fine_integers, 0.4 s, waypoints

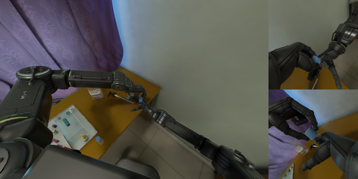R 455 113 873, -19 98 -5, 98 19 -8, 81, tips 13 -11 103, 17 89 104, 3 89 105, -11 90 102, -23 88 86. L 470 70 923, -6 -13 -99, -71 70 -5, 16, tips 13 -25 104, 20 -55 105, 5 -52 105, -9 -36 47, -18 -35 43. Base. Head 14 49. Camera 129 20 1397, 64 16 -75, 25 -97 0
45504,11303,87341,-11400,-12759,-9862,8060,1284,-1090,10295,1744,8936,10412,348,8934,10545,-1067,9010,10219,-2333,8779,8577,47043,6957,92295,11610,-28070,1443,1571,1270,-2490,10397,1952,-5479,10495,535,-5163,10541,-864,-3565,4681,-1823,-3505,4275,0,0,0,2509,8489

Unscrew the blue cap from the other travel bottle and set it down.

45493,11317,87339,-11399,-12753,-9863,6532,1287,-1134,10298,1851,6371,10799,300,6469,10657,-1162,6284,10395,-2634,6464,9346,47048,6935,92307,11613,-28072,1444,74,1480,-4043,9897,1818,-4576,10209,508,-4462,10269,-875,-3586,4653,-1776,-3467,4305,-3,-5,-1,2483,8484
